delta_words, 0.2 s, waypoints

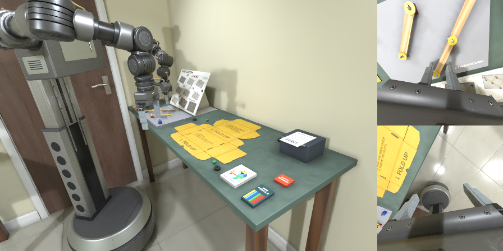R -168 261 717, 0 100 0, -24 0 -97, 110. L -185 373 1370, 0 100 0, 2 0 100, 29. Base. Camera 1261, -4 38 92, 100 10 0

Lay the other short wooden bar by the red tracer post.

R near 1 L left 12 down 4 away 99 ccw 8
